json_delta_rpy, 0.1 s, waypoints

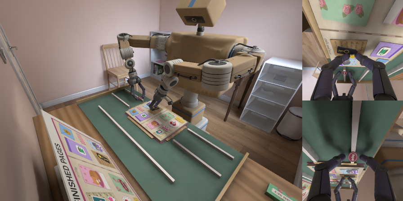R 284 -227 35, 0 43 -91, -100 1 0, 36, tips 0 -27 146, 0 26 147. L 310 -62 48, 5 -42 -91, 99 13 0, 14, tips 0 15 146, 0 -16 146. Base. Camera 798 448 524, -58 -63 -52, -74 67 2

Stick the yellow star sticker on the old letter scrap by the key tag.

{"right": {"position": {"x": 0.1, "y": 0.1, "z": 0.1}, "rotation": {"roll": -0.1, "pitch": -0.1, "yaw": -0.5}, "grip": 0.23, "thumb": {"thumb_x": 0.0, "thumb_y": 6.0, "thumb_z": 0.0}, "index": {"index_x": 0.0, "index_y": -6.0, "index_z": 0.0}}, "left": {"position": {"x": -0.1, "y": -0.1, "z": 0.0}, "grip": 0.00, "thumb": {"thumb_x": 0.0, "thumb_y": -1.0, "thumb_z": 0.0}, "index": {"index_x": 0.0, "index_y": 2.0, "index_z": 0.0}}, "base": {"forward": 0.6, "left": 0.4, "turn_left": -0.1}}
